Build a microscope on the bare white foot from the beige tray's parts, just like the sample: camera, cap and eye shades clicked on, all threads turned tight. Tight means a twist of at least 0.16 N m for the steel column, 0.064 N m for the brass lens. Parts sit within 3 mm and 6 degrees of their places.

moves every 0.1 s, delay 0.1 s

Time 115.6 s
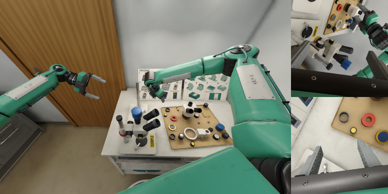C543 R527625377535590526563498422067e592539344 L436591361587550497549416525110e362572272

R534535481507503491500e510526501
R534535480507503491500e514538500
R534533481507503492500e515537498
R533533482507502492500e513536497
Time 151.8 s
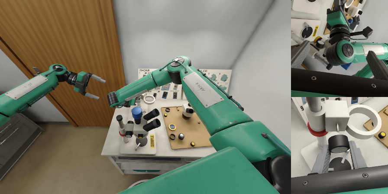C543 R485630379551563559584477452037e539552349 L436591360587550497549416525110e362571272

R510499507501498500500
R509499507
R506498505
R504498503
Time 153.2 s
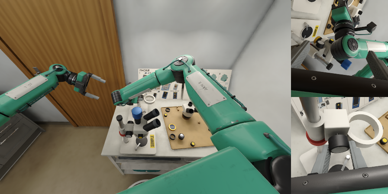C543 R489630384550562560585477453037e543551349 L436591360587550497549416525110e362571272

R506499507
hold
hold
R502499499500500500516
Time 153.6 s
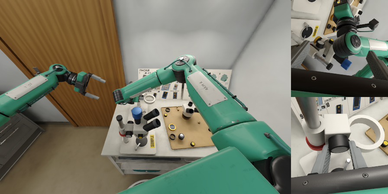C543 R490630386550562560585478453037e545551350 L436591360587550497549416525110e362571272

hold
hold
hold
R500499499
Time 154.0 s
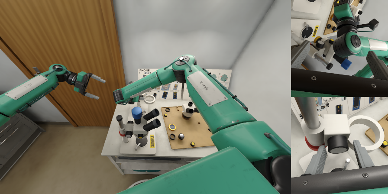C543 R490630386550562560585477453053e545551350 L436591360587550497549416525110e362571272

R497495495
R494490491
R492488489
R492489489
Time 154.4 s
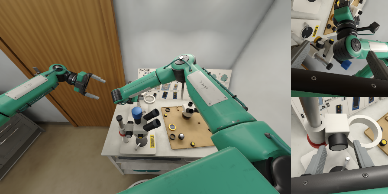C543 R489627384550562560585477453053e544550349 L436591360587550497549416525110e362571272

R495493493
R499497497
hold
hold
R503489490
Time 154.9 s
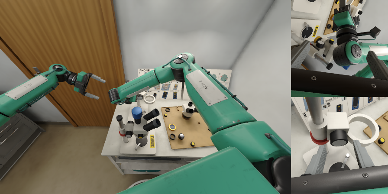C543 R487625382550562560585477453053e542549349 L436591361587550497549416525110e362571272

R506479482e505485499
R521475479500501501500e521480500
R539477480499502503500e539482501
R551486484496502507500e557489501
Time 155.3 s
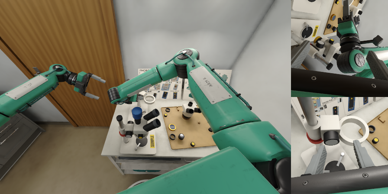C543 R490619376550562560585478453053e547543349 L436591360587550497549416525110e363571272

R555494487494503510492e566493498
R555500488493504512500
R554501488493505512500
R555502487493505512500
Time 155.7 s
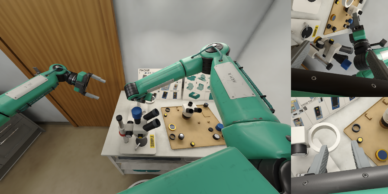C543 R511615370543573554586486451045e573539348 L436591361587550497549416525110e362571272

R554502487493505512500
R554502487492505512500e570507470
R554502487492505511500e567508464
R554502487492505511500e567511457
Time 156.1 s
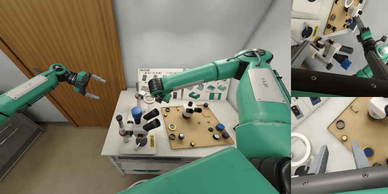C543 R534616365532585542584495446045e605542338 L436591361587550497549416525110e362571272

R553501487492506511500
R554501487491506511500
R554502487491506510500
R552502487491505510500
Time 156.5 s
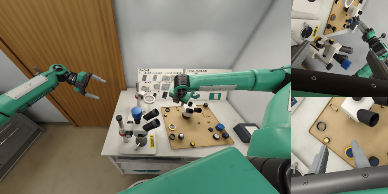C543 R557617361519594529580502440045e634548317 L436591361587550497549416525110e362571272

R552502486491506510500
R552504486491506510500
R551508487491506510500
R550514487490506511500
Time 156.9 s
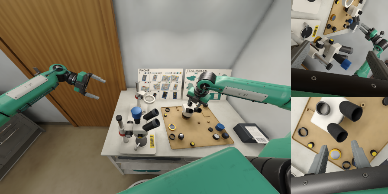C543 R579619356506599515574506433045e651558292 L436591361587550497549416525110e362571273

R549518487490506510500
R547522487490506509500e508514466
R545526487490506509500e505513474
R541529488490506509500
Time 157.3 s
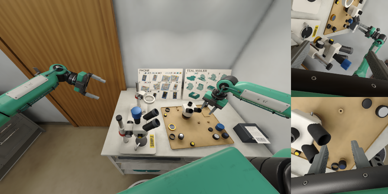C543 R600627351491600500567506426045e657565273 L436591361587550497549416525110e362571273

R540532487489506508500
R538533488489505508500
R534534489491505507500
R521533491494503505500
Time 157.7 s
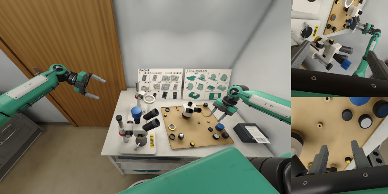C543 R618641347477596485560502420045e658567268 L435591361587550497549416525110e362571273

R508530493
R500519496e499491512
R499506498e499493507
Re499499504
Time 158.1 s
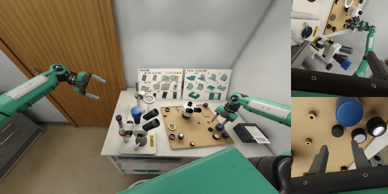C543 R623653345472594481558500418045e657565271 L435591361587550497549417525110e362571273

R499497499500501500500
hold
R500499499
R499501499
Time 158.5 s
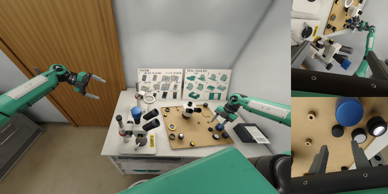C543 R623653344472594480557500418045e657565271 L435591361587550497549416525110e362572273

R497510498
R495519497
R495526496
R495527496e496494520
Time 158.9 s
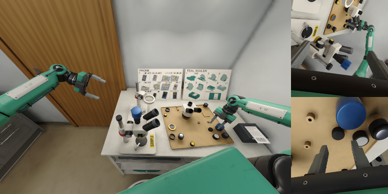C543 R622658344472594480557500418045e657564274 L435591361587550497549416525110e362572273

R496522496
R497516496
R498508497
hold
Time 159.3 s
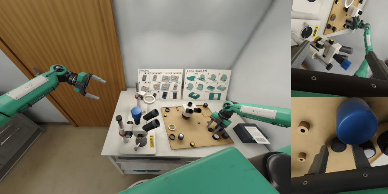C543 R621669343472594480557500418045e655563280 L435592361587550497549417525110e362572272

hold
R499499499501499500472
hold
R500499499500500500500
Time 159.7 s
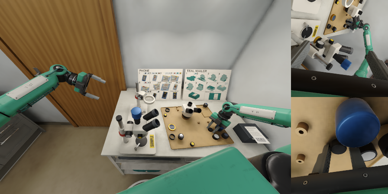C543 R621670343472594481557500418029e655563280 L435592361587550497549416525110e362572273

hold
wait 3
R499498499
R498498499
R497498499
